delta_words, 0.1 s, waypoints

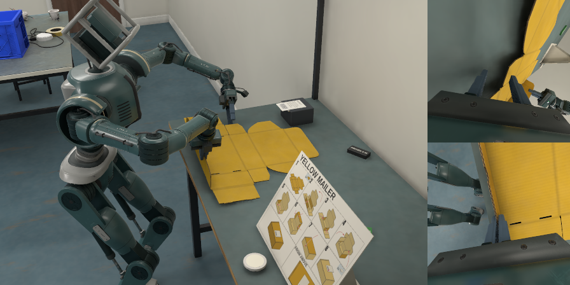R -83 999 1606, -12 93 34, 97 4 26, 2. L 32 1045 1974, 6 66 -75, 20 -74 -64, 48. Base. Camera 1090, -2 51 86, 100 4 0

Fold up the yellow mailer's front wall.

R right 0 tipaway 0 close 2 L right 10 near 30 tipaway 0 B500500500
